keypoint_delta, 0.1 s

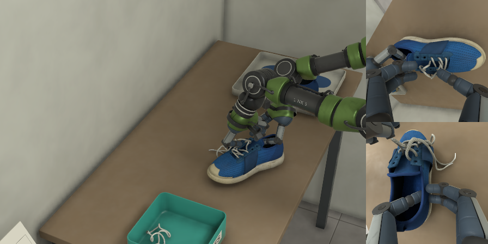R 222 1159 1479, -57 75 -33, -48 1 87, 1, tips 0 -11 128, 12 7 130, -12 8 131. L 176 1098 1408, 19 93 31, -87 30 -39, 34, tips 0 26 129, 12 -25 130, -12 -25 131. Base. Camera 1213, -1 59 81, 100 1 0

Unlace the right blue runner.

R505508499495498505500497497t500515490i500489494m500485491 L475481526527502480523495482t500500500i500500500m500500500 B500500500
